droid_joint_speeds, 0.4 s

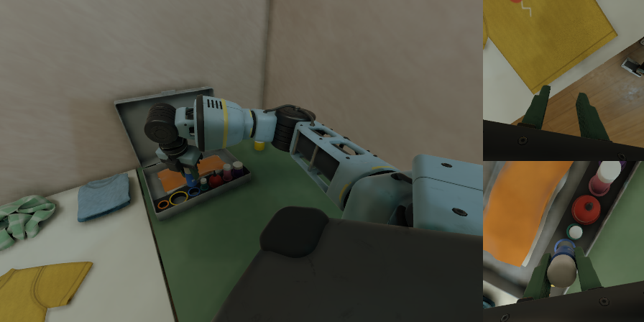R joints 115 46 -80 94 72 -103 116, 573 -312 887, 9 -25 -97, -94 -34 0, 30. L joints 130 70 -86 132 90 -91 -9, 424 296 947, 21 -1 -98, -92 -34 -19, 37. Torso joints 349. Base. Head -53 37. Camera 186 -70 1263, 48 -64 -60, -80 -60 0

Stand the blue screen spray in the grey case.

[-0.09, 0.00, -0.02, 0.00, -0.06, 0.08, 0.01, 1.00, 0.00, 0.00, 0.00, 0.00, 0.00, 0.00, 0.00, 0.66, 0.000, 0.000, 0.000, 0.000, 0.00, 0.00]
